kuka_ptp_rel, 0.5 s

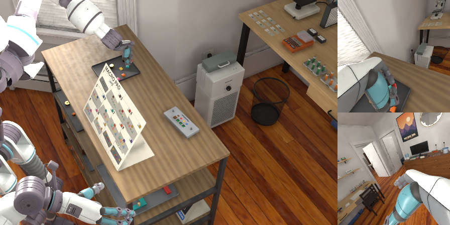R joints 48 71 -13 123 -114 61 -91, 654 -322 512, 41 70 -58, 88 -48 4, 119, tips 21 -14 152, 30 130 154, 6 130 155. L joints 91 113 -113 123 40 -70 134, 289 719 78, 23 -6 -97, 20 -97 11, 1, tips 24 -41 133, 27 -71 136, 9 -55 82. Torso joints 553. Base. Camera 990 -926 1702, -18 63 -75, 95 30 2

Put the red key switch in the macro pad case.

R: PTP_REL {A1 0.30, A2 -0.25, A3 -0.22, A4 -0.18, A5 -0.09, A6 0.17, A7 -0.11}
L: PTP_REL {A1 3.51, A2 -4.86, A3 -3.19, A4 0.56, A5 -8.70, A6 11.49, A7 5.58}
L: GRIP(0.0)
